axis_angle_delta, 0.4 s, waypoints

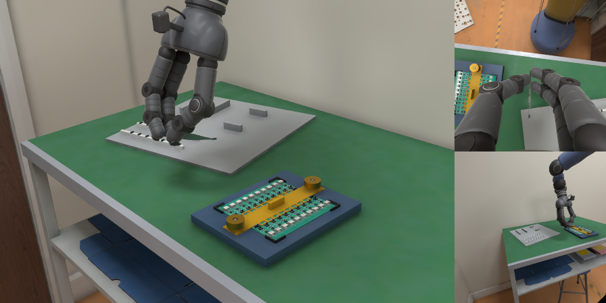R 676 -122 890, -43 -8 -90, -24 97 2, 0, tips 0 -10 176, 15 9 178, -15 10 178. Camera 390 -819 1189, 43 80 -41, 87 -50 -5

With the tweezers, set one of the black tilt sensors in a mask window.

position: 3.5 -11.3 0.0; rotation: -0.26 0.69 -0.68 6.0; thumb: 0.0 1.2 -0.5; index: 0.0 -0.9 -0.4; middle: 0.0 -0.9 -0.3
